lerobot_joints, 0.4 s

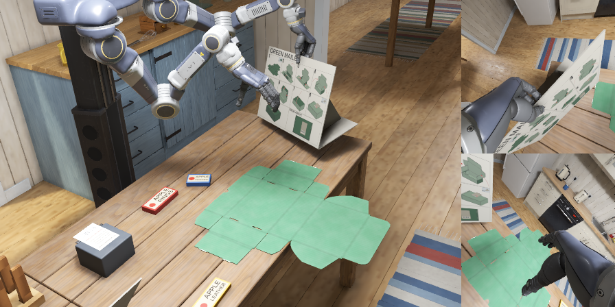R joints -55 39 40 108 -32 -98 -3, 489 -67 338, 0 0 -100, 100 0 0, 96, tips 15 -12 123, 21 106 124, 4 106 125, -13 107 122, -28 104 102. L joints 51 67 -56 74 50 -96 39, 560 355 332, -25 -27 -93, -82 -45 35, 0, tips 15 -42 124, 23 -56 124, 1 -51 124, -12 -48 120, -27 -52 109. Torso joints 705. Base. Camera 799 -1385 959, -25 83 -50, 96 26 -6
{"right_j1.pos": -54.7, "right_j2.pos": 39.4, "right_j3.pos": 39.9, "right_j4.pos": 108.3, "right_j5.pos": -32.4, "right_j6.pos": -97.9, "right_j7.pos": -3.2, "right_grip.pos": 100, "right_thumb_x.pos": 14.9, "right_thumb_y.pos": -12.0, "right_thumb_z.pos": 123.1, "right_index_x.pos": 21.1, "right_index_y.pos": 105.6, "right_index_z.pos": 124.2, "right_middle_x.pos": 3.9, "right_middle_y.pos": 106.3, "right_middle_z.pos": 125.3, "right_ring_x.pos": -12.5, "right_ring_y.pos": 106.7, "right_ring_z.pos": 121.6, "right_little_x.pos": -28.2, "right_little_y.pos": 104.3, "right_little_z.pos": 102.2, "left_j1.pos": 50.6, "left_j2.pos": 67.1, "left_j3.pos": -56.0, "left_j4.pos": 73.9, "left_j5.pos": 50.0, "left_j6.pos": -95.9, "left_j7.pos": 39.4, "left_grip.pos": 0, "left_thumb_x.pos": 15.2, "left_thumb_y.pos": -42.0, "left_thumb_z.pos": 123.7, "left_index_x.pos": 22.9, "left_index_y.pos": -55.7, "left_index_z.pos": 124.4, "left_middle_x.pos": 1.4, "left_middle_y.pos": -51.1, "left_middle_z.pos": 124.2, "left_ring_x.pos": -12.3, "left_ring_y.pos": -47.8, "left_ring_z.pos": 119.9, "left_little_x.pos": -27.2, "left_little_y.pos": -51.9, "left_little_z.pos": 109.3, "t1.pos": 704.6, "forward.pos": 0.0, "left.pos": 0.0, "turn_left.pos": 0.0}

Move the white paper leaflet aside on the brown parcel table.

{"right_j1.pos": -54.8, "right_j2.pos": 39.3, "right_j3.pos": 39.8, "right_j4.pos": 108.4, "right_j5.pos": -32.4, "right_j6.pos": -97.9, "right_j7.pos": -3.1, "right_grip.pos": 100, "right_thumb_x.pos": 14.9, "right_thumb_y.pos": -12.0, "right_thumb_z.pos": 123.1, "right_index_x.pos": 21.1, "right_index_y.pos": 105.6, "right_index_z.pos": 124.2, "right_middle_x.pos": 3.9, "right_middle_y.pos": 106.3, "right_middle_z.pos": 125.3, "right_ring_x.pos": -12.6, "right_ring_y.pos": 106.7, "right_ring_z.pos": 121.6, "right_little_x.pos": -28.2, "right_little_y.pos": 104.3, "right_little_z.pos": 102.2, "left_j1.pos": 45.3, "left_j2.pos": 65.6, "left_j3.pos": -56.1, "left_j4.pos": 71.9, "left_j5.pos": 43.9, "left_j6.pos": -95.2, "left_j7.pos": 57.2, "left_grip.pos": 0, "left_thumb_x.pos": 9.3, "left_thumb_y.pos": -74.3, "left_thumb_z.pos": 105.2, "left_index_x.pos": 19.9, "left_index_y.pos": -37.7, "left_index_z.pos": 115.4, "left_middle_x.pos": 5.3, "left_middle_y.pos": -39.2, "left_middle_z.pos": 117.4, "left_ring_x.pos": -11.3, "left_ring_y.pos": -43.1, "left_ring_z.pos": 117.5, "left_little_x.pos": -27.1, "left_little_y.pos": -51.9, "left_little_z.pos": 109.3, "t1.pos": 705.0, "forward.pos": -0.1, "left.pos": -0.1, "turn_left.pos": 0.0}
